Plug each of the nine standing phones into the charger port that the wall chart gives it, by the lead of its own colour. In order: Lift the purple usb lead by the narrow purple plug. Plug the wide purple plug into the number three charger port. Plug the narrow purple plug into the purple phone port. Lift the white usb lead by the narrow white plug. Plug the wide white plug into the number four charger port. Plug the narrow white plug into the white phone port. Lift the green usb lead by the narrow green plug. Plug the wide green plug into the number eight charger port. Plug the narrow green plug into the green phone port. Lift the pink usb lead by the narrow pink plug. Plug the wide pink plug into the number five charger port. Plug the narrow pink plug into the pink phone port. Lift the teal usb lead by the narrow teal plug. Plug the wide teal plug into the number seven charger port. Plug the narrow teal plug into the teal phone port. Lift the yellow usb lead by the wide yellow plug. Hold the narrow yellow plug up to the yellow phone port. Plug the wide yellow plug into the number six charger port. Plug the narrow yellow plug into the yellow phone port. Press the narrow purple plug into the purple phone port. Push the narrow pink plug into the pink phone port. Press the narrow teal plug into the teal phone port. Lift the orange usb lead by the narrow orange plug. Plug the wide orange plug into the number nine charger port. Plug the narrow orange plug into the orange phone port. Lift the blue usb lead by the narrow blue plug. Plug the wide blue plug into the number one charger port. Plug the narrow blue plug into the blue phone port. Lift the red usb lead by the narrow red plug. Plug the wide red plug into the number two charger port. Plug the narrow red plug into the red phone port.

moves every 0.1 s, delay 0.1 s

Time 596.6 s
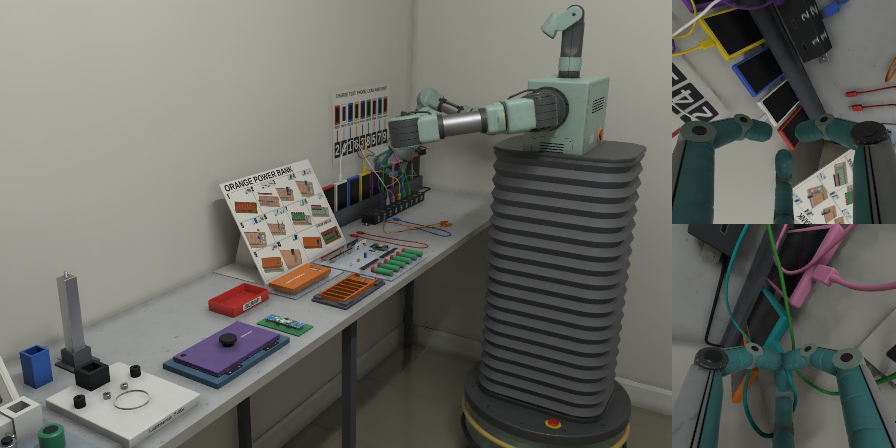C517 R571623915467592521423461551001t500489632i507503633m493503633e647583862 L537614793441571539559571461027t500521633i519489632m481489633e547569704

R502506498
R502508498
R502510498
R502512498500500499500
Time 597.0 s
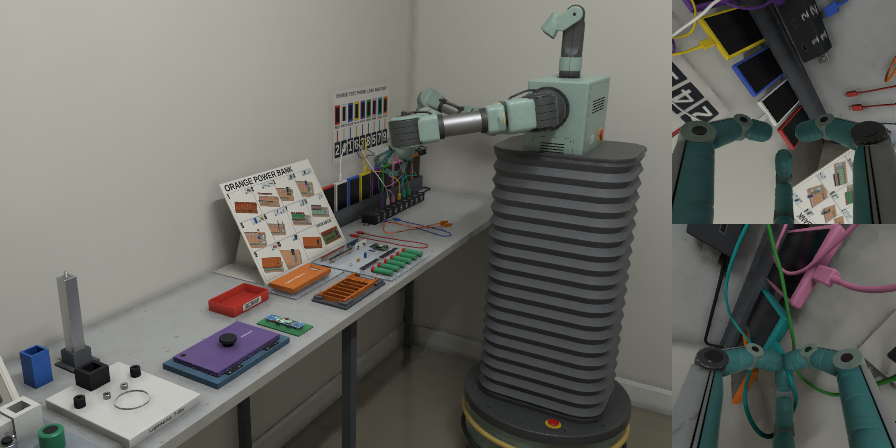C517 R571623915467592522424460551001t500490631i507503633m493504633e647584862 L537614793441571539559571461027t500521633i519489632m481489633e547569704

R502514499
R502514499
R502515499t500502500i493496496m507495496
hold
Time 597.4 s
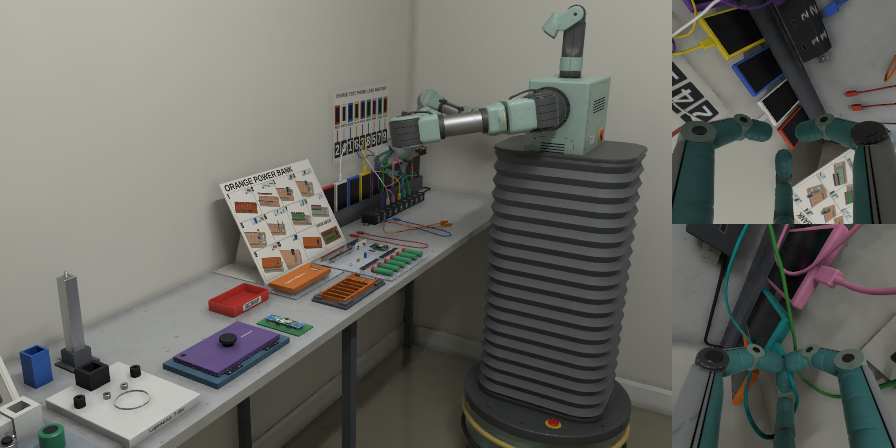C517 R572624915467592522424460551001t500491629i507504632m493505632e647584862 L537614792441571539559571461027t500521633i519489632m481489633e547570704

Rt500503500i491495495m508494495
hold
Rt500503500i490494494m509493494
hold
R502513499t500504499i489493493m511492493
R502508499t500505499i488492492
R502504498
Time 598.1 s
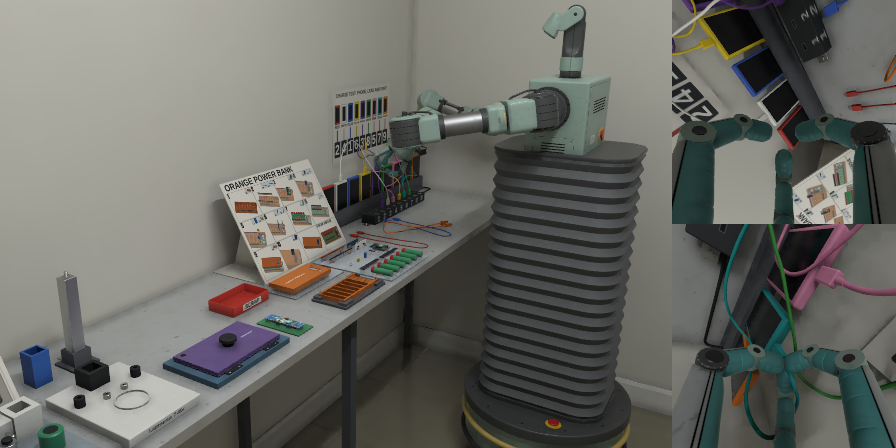C517 R572624915467592522423460551001t500491629i507505632m494506631e647584862 L537614793441571539559571461027t500521633i519489632m481489633e547570704

R502501498
R502500499m511492492
R502500499t500502499i493496495m506495495
Rt500496501i502501499m497501499
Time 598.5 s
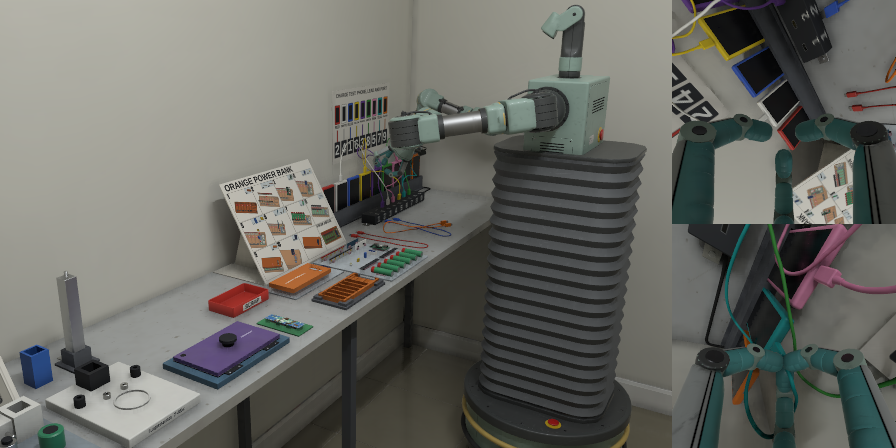C517 R572623915468592521423461551001t500490631i507503632m494504632e647584862 L537614793441571539559571461027t500521633i519489632m481489633e547570704

Rt500492501i509505500m491504500
Rt500492502i510506501m490505501
Rt500493502i510506501m491505501
Ri504503501m496503501
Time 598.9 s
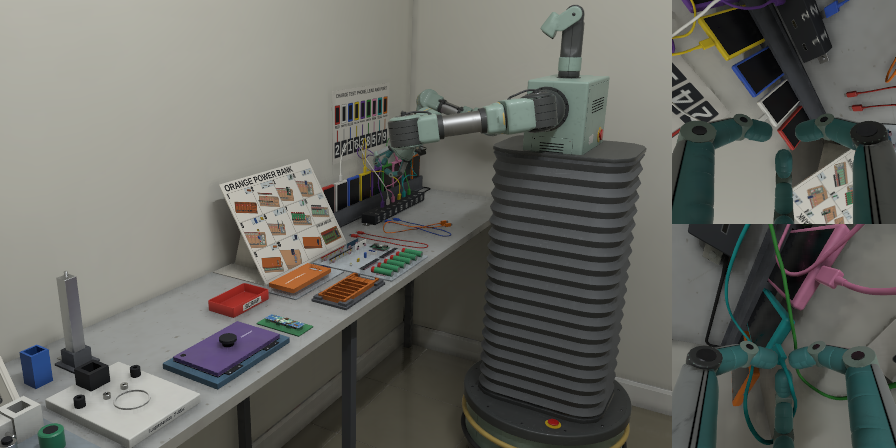C517 R571624915468592521423461551019t500482632i515508632m485508632e647584862 L537614793441571539559571461027t500521633i519489632m481489633e547569704

Rt500499500i501501500
R502497498t500497500i502502500m496503501
R504493497501500501500m495503501
R507489495501500502500i502501500
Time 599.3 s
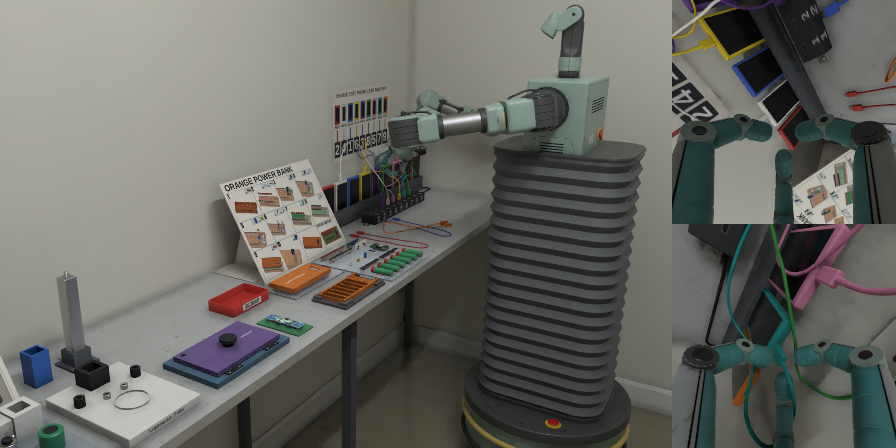C517 R572624915468592522423461551026t500479633i518511633m482511633e648585862 L537614793441571539559571461027t500521633i519489632m481489633e547569704

R512486492501500502500
R516487489m498501500
R518490488
R517494488m501499500
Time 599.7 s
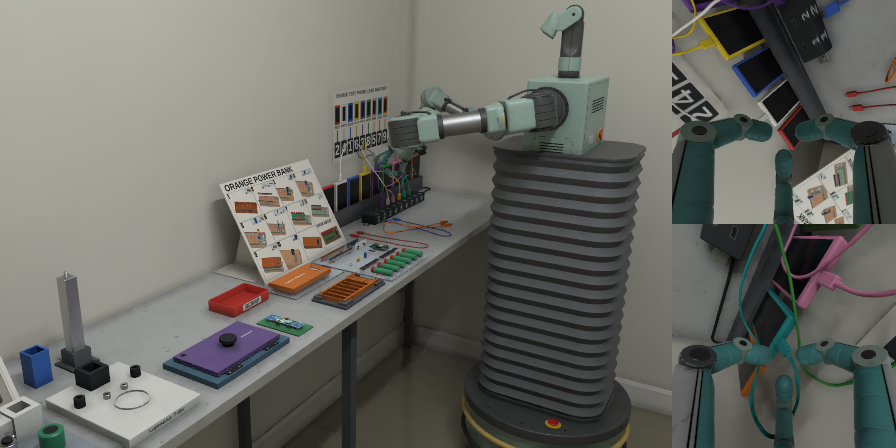C517 R576620912466591523424459550029t500478633i519511633m479512633e653590863 L537614793441571539559571461027t500521633i519489632m481489633e547569704

R512496491
Rm502499500
hold
hold
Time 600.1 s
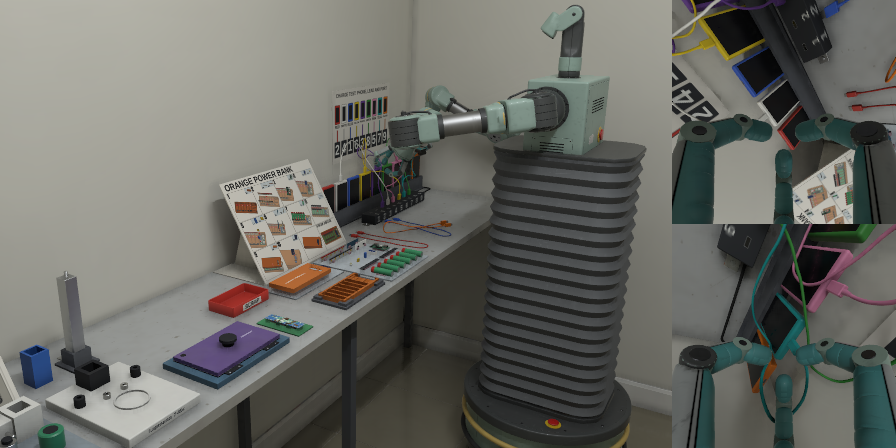C517 R579619910466591523424459550028t500478633i519511633m481511633e656592864 L537614793441571539559571461027t500521633i519489632m481489633e547569704

R501495498i499500500 L501499499
R503491497t500503499i496498498m504498498
R508485495t500500499i499500500m501499500
R514480491t500501499i498499499m502498499
R522478485i500499500
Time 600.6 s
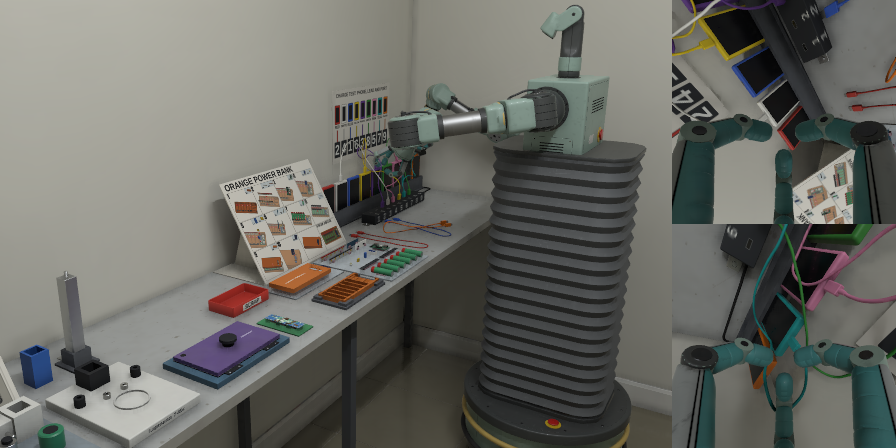C517 R581615909466591523424459550024t500479632i517510632m482510632e657592865 L537614793441571539559571461027t500521633i519489632m481489633e547569704

R528481480t500500501i501500500m499500500
R527495471i502501501
R521510465m499501501
R511521467
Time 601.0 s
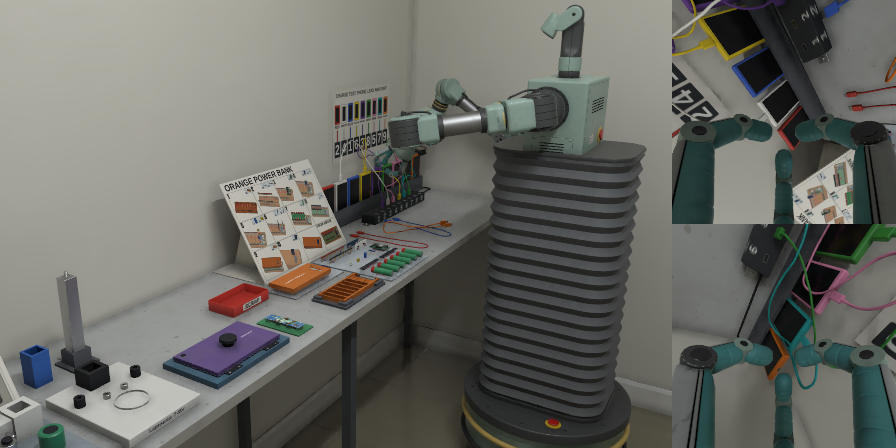C517 R589613900466591523424459550026t500479633i518510632m482510632e665597866 L537614793441571539559571461027t500521633i519489632m481489633e547569704

R502523476
R498515487
R499507494
hold
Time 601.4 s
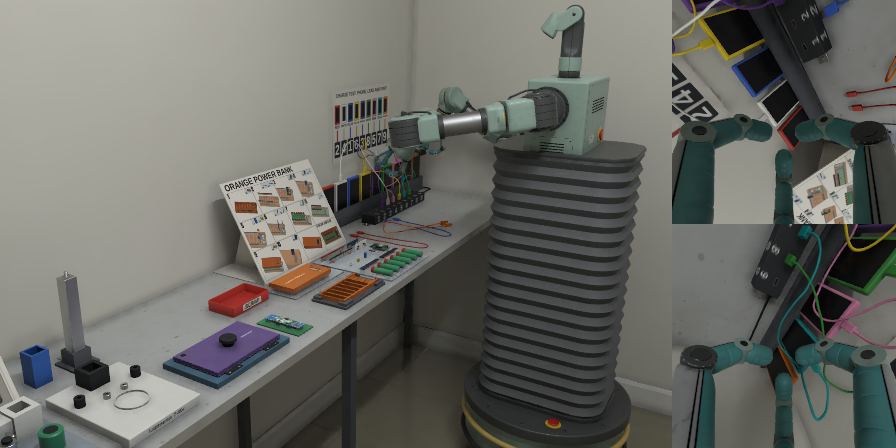C517 R589619894466591523424459550026t500479633i518511633m482510633e667603864 L537614793441571539559571461027t500521633i519489632m481489633e547570704

hold
R501498499
B499501500
B494507501
B485519501
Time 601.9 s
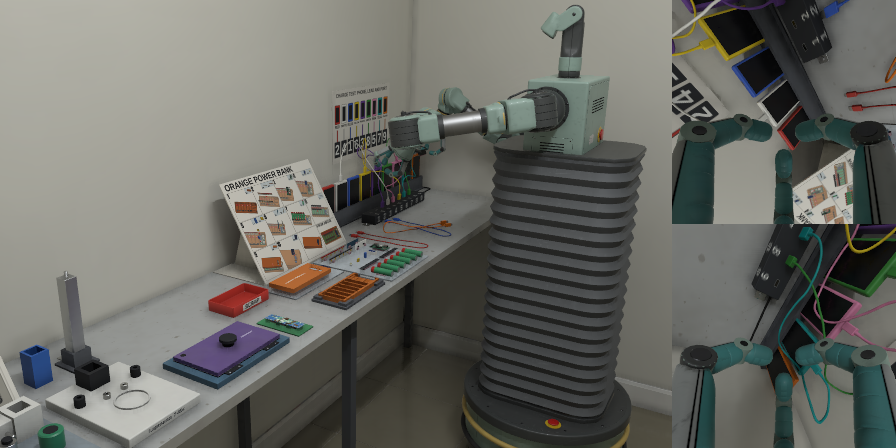C517 R589620894466591522424459550026t500479633i518511633m482510633e667603862 L537614793441571539559571461027t500521633i519489632m481489633e547569703

B475531501
B468538502
B467538503
B472533502
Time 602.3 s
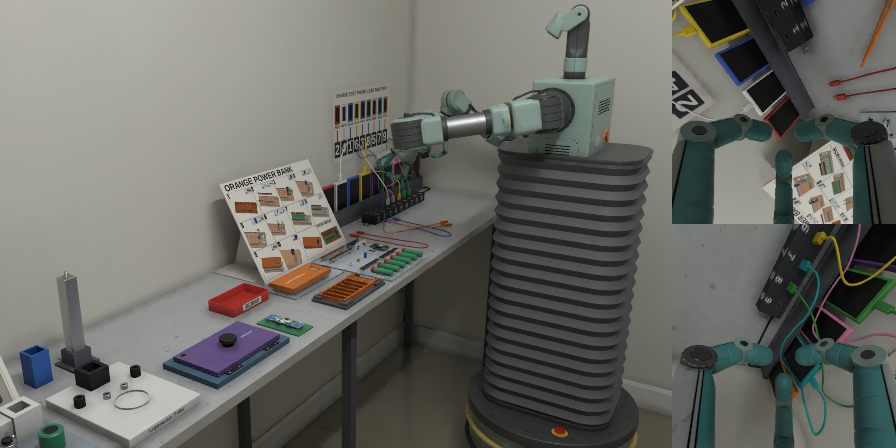C517 R590619876466591522423459550026t500479633i518511633m482510633e668603844 L538614774441571539559571461027t500521633i519489632m481489633e549569683

B482523501
B492509500
hold
hold
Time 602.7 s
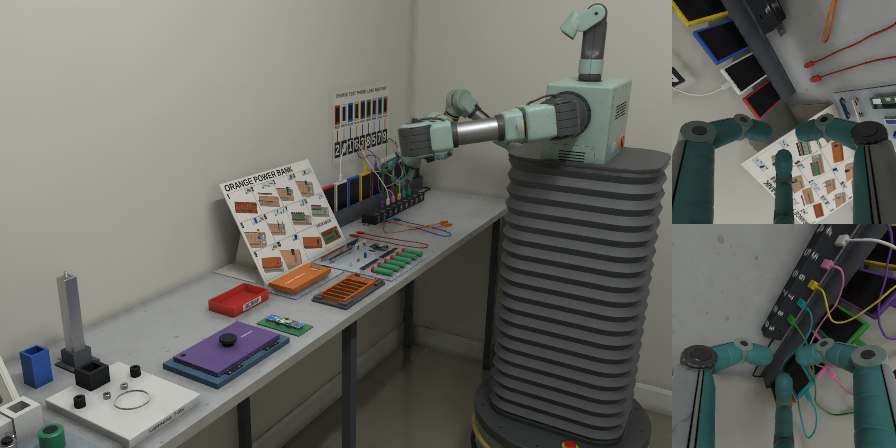C517 R591619865466591523423459550026t500479633i518511633m482510633e668603836 L539614763441571539559571462027t500521633i519489632m481489633e550570677

hold
hold
hold
hold
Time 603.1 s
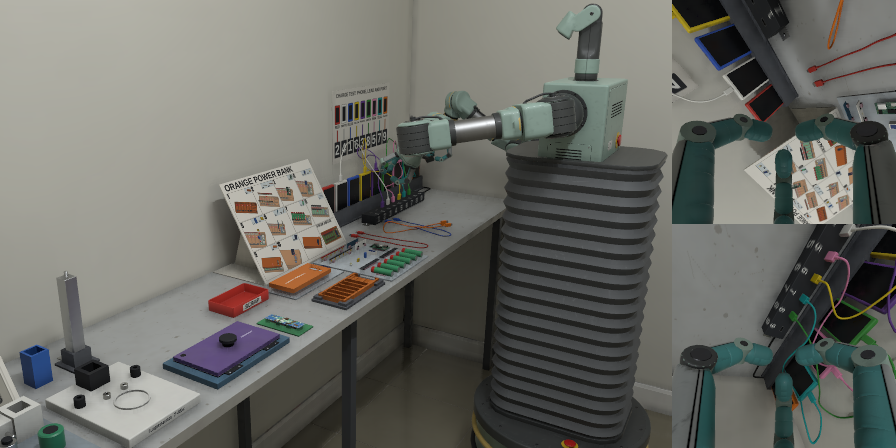C517 R591619867466591522423459550026t500479633i518511633m482510633e669603836 L540614765441571538559571461027t500521633i519489632m481489633e550569676

hold
hold
hold
hold
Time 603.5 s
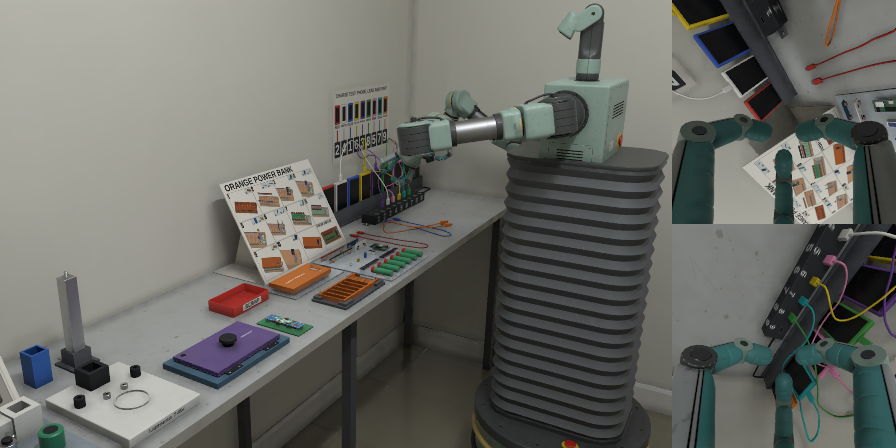C517 R591620866466591522423459550026t500479633i518511633m482510633e669603836 L539614765441571538559571461027t500521633i519489632m481489633e550570676

hold
R501498497501499500500 Lt500501500
R502499492502493499500 L502498498t500505500i504498500m496498500
R502500484504485497500 L502498497
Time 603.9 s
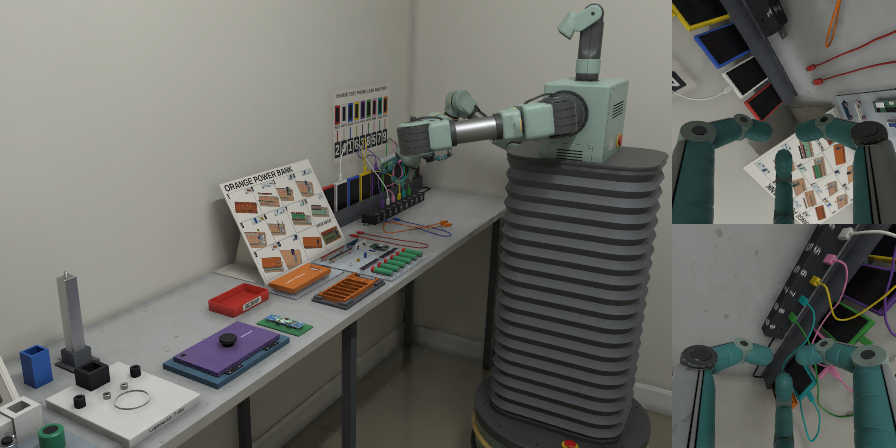C517 R591619866466591522423459549026t500479633i518511633m482510633e669603836 L540614764441571538559571461027t500522633i519489632m481489633e550569676

R503502473508474495500 L504497495
R504504464511466494500 L505496494
R505506458512461493500e505511495 L506495493501500501500
R505507456512460492500e503511493 L506495492
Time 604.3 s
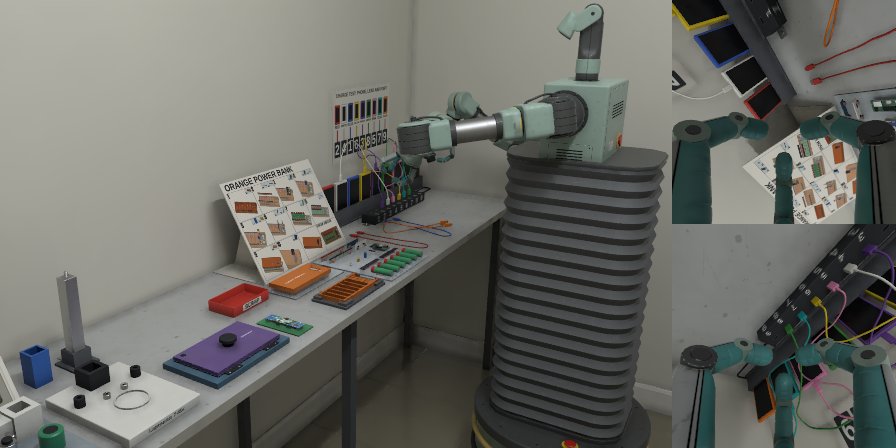C517 R592621857464591520410461518026t500479633i518511633m482510633e672605836 L541613763441571538559571461036t500526633i522487633m478487633e550569675

R505509455512459492500e500511492 L507495492
R505512454512459491500e500511492 L507495492
R505515452512459491500e499512490 L508494491500501501500
R505518449512459491500e497513488 L508494490
